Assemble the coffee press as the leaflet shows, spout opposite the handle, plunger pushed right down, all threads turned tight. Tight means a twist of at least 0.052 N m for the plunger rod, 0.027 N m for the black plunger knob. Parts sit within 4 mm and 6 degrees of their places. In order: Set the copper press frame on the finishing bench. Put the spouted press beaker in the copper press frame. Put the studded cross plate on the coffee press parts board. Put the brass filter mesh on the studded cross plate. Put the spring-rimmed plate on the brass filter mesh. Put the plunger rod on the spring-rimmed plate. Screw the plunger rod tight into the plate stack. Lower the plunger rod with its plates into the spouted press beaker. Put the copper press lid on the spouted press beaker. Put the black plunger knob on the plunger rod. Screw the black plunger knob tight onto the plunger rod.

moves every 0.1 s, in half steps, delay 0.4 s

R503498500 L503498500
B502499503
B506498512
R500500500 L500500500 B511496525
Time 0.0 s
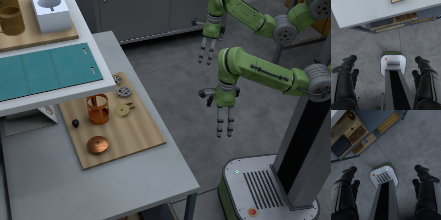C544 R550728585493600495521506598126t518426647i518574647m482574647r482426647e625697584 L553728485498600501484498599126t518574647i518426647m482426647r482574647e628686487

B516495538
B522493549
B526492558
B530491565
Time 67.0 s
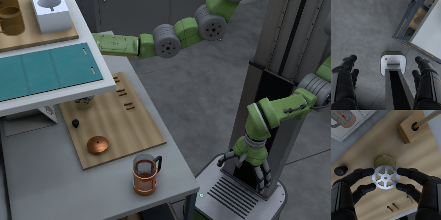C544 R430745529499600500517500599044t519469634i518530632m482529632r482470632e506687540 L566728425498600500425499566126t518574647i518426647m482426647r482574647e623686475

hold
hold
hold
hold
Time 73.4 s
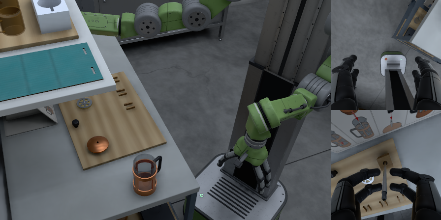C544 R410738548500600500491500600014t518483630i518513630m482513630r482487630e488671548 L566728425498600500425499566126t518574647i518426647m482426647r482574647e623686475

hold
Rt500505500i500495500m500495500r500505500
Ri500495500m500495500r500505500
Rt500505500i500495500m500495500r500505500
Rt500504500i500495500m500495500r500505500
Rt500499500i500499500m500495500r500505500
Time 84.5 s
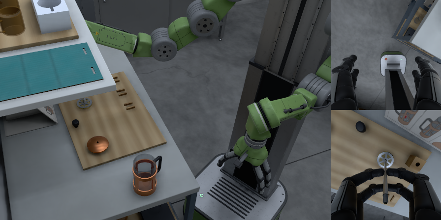C544 R427736533499600500422500563003t519490630i518509630m482508629r482492629e502692542 L566728425498600500425499566126t518574647i518426647m482426647r482574647e623686475

hold
hold
Ri500501500
R501496502502484499500
R501496504502462499500i500501500
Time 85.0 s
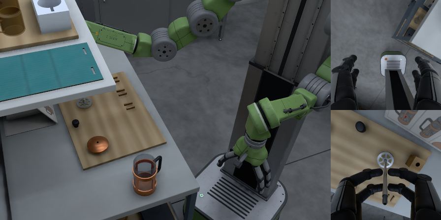C544 R427736533499600500422500563011t519486630i518513630m482513630r482487630e502692542 L566728425498600500425499566126t518574647i518426647m482426647r482574647e623686475

R495496506500432500500
R489498506500404500500
R485498504500388500500
R484496499501384502500
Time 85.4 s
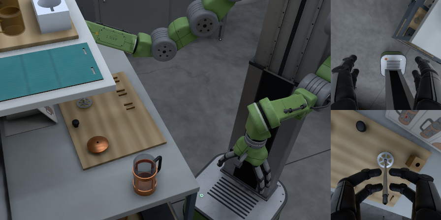C544 R427736533500600500415500552014t519485630i518514630m482515630r482485630e502691541 L566728425498600500425499566126t518574647i518426647m482426647r482574647e623686475

R486494495501384502500
R488498491500382500500
R490498487500382500500
R492496486501382502500
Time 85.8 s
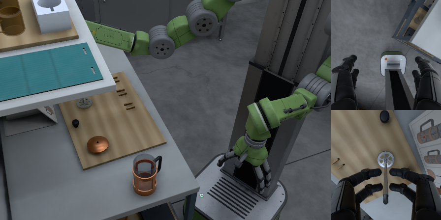C544 R424736534500600500401500488014t519485630i518515630m482515630r482485630e499688542 L566728425498600500425499566126t518574647i518426647m482426647r482574647e623686475

R495496484501384502500
R500496483500384500500
R502498483500384500500
R507498482501384502500
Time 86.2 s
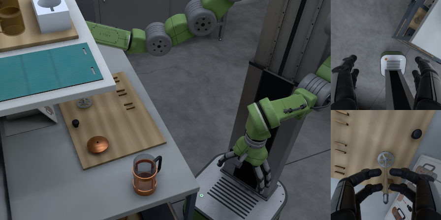C544 R421736532500600500445500416014t519485630i518515630m482515630r482485630e497685541 L566728425498600500425499566126t518574647i518426647m482426647r482574647e623686475

R512498483501382502500
R515498486502382499500
R517498490502384499500
R520498493500384500500
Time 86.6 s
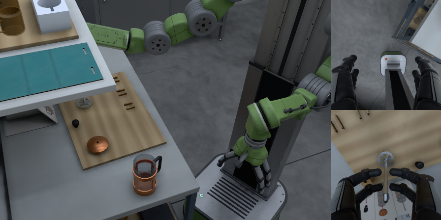C544 R420736528500600500528500404014t519485630i518515630m482515630r482485630e496683539 L566728425498600500425499566126t518574647i518426647m482426647r482574647e623686475

R520498497500384500500
R520496500500384500500
R520498503500382500500
R520498507500382500500
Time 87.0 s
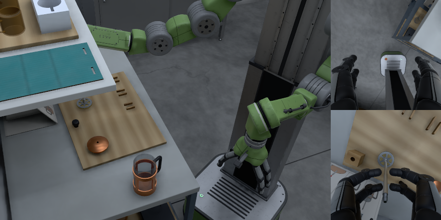C544 R423736525500600500591500459014t519485630i518515630m482515630r482485630e499683538 L566728425498600500425499566126t518574647i518426647m482426647r482574647e623686475

R518498511501384502500
R515498514503384500500
R512498516502382499500
R508498517502384499500
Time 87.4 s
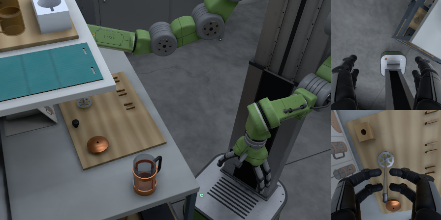C544 R426736525500600500590500544014t519485630i518515630m482515630r482485630e503684539 L566728425498600500425499566126t518574647i518426647m482426647r482574647e623686475

R504498519500384500500
R499496518500384500500
R498498514500398500500
R498498511500422500500
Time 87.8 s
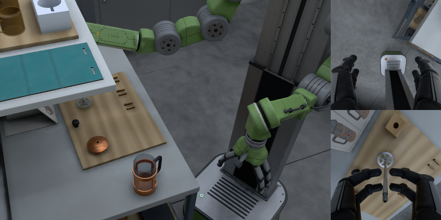C544 R429736528500600500525500597014t519485630i518515630m482515630r482485630e505682540 L566728425498600500425499566126t518574647i518426647m482426647r482574647e623686475

R500498507500452500500
R500496503500480500500
hold
R503498500501500502500
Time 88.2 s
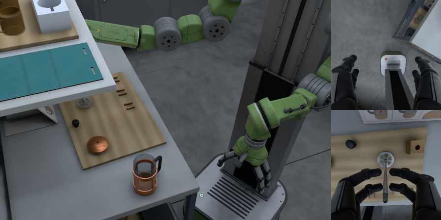C544 R428736532500600500449500586014t519485630i518515630m482515630r482485630e505679541 L566728425498600500425499566126t518574647i518426647m482426647r482574647e623686475

hold
R504498499500500500500t500501500
Rt500505500i500495500m500496500r500505500
hold
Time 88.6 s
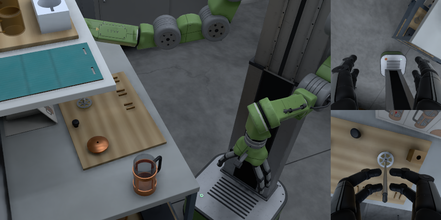C544 R428735532500600500437500578014t519485630i518515630m482515630r482485630e505679541 L566728425498600500425499566126t518574647i518426647m482426647r482574647e623686475

Rt500504500m500496500r500505500
Rt500503500i500495500m500495500r500505500
Rt500503500i500495500r500505500
Rt500498500i500501500m500495500r500505500
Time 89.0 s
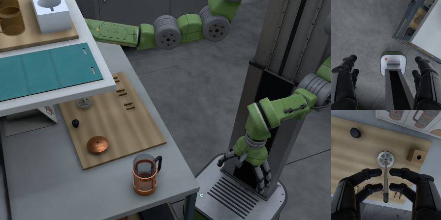C544 R428736532500600500437500577009t519488630i518513630m482513630r482488630e505679541 L566728425498600500425499566126t518574647i518426647m482426647r482574647e623686475

R503498500t500499500i500499499m500499500r500501500
Rt500504497i500493495m500495496r500505496
Rt500509495i500487492m500489492r500511492
Rt500510494i500485491m500486491r500514490
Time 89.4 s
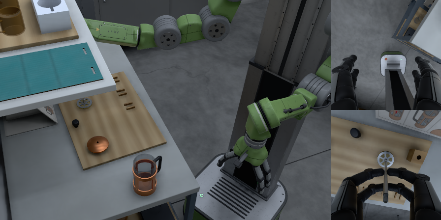C544 R428735532500600500437500577003t519490631i518509631m482508630r482493631e505679541 L566728425498600500425499566126t518574647i518426647m482426647r482574647e623686475

R503500500m500487492r500513492
R503504500i500485491
R504506499500514500500
R508506497500538500500
R508506491500568500500
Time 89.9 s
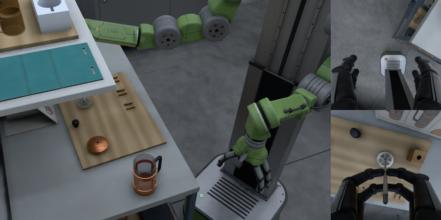C544 R428736532500600500437500577001t519491630i518508630m482506629r482495629e505679541 L566728425498600500425499566126t518574647i518426647m482426647r482574647e623686475

R508506487499596498500
R505506484499612498500
R502506483499616498500
R500506483499618498500
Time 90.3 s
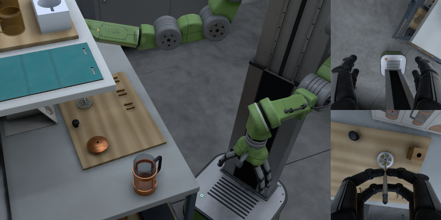C544 R429736531499600500452499588001t519491630i518508629m482506629r482495629e505680541 L566728425498600500425498566126t518574647i518426647m482426647r482574647e623686475

R495506484499618498500
R490506487500618500500
R487506490500616500500
R487506492499616498500
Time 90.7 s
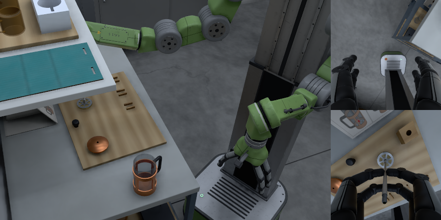C544 R429736527499600500541500591001t519491630i518508629m482506629r482495629e505683539 L566728425498600500425498566126t518574647i518426647m482426647r482574647e623686475

R488504497497616500500
R486504501497618500500
R485504504497618500500
R487504510498618501500
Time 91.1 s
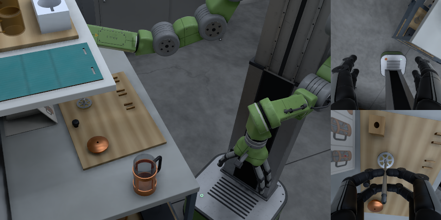C544 R426736525499600501592500539001t519491630i518508629m482506629r482495629e501684538 L566728425498600500425498566126t518574647i518426647m482426647r482574647e623686475

R490506513500616500500
R491506514500616500500
R493504518498618501500
R497504520498618501500i500486493
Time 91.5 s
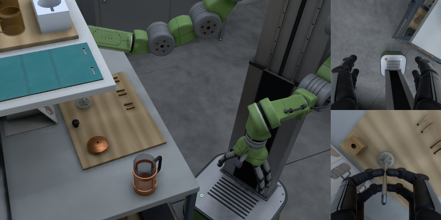C544 R423736525500600500590500456001t519491630i518508629m482506629r482495629e498683538 L566728425498600500425498566126t518574647i518426647m482426647r482574647e623686475

R503506520498618501500
R506506521498616501500
R510506520500616500500
R514506519500618500500
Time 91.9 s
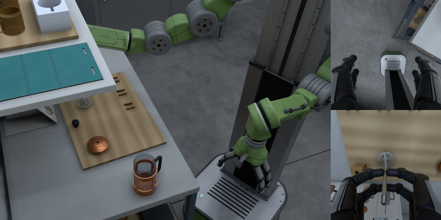C544 R420736528500600500514500401001t519491630i518508629m482506629r482495629e496683539 L566728425498600500425498566126t518574647i518426647m482426647r482574647e623686475

R518506517500618500500
R520506513500616500500
R522506509500616500500
R524506505500618500500
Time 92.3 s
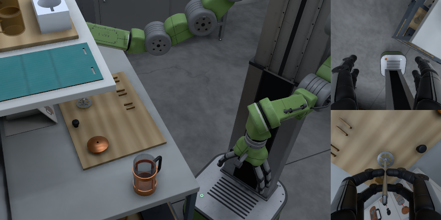C544 R421736532500600500443500418001t519491630i518508629m482506629r482495629e497686541 L566728425498600500425498566126t518574647i518426647m482426647r482574647e623686475

R524506502500618500500
R522506499500602500500
R518506497499578498500
R512506496499548498500
